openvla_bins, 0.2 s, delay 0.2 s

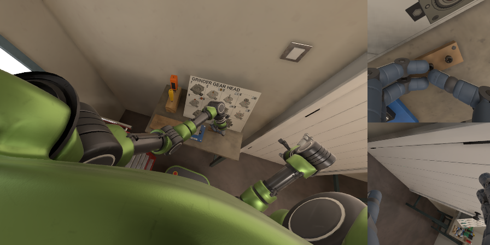R 545 119 686, 60 -18 78, 50 -68 -53, 126, tips 0 -75 146, 12 74 147, -12 74 147. L 225 56 959, 0 41 91, 64 70 -31, 0, tips 0 8 130, 12 -8 131, -12 -6 130. Base. Head 20 66. Camera 918, 0 -41 -91

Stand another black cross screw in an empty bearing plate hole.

128 128 128 128 128 128 255 128 128 128 128 128 128 128 128 128 128 128 128 128 128 128 0 128 128 128 128 128 128 128 128 128 128 128 128 128 128
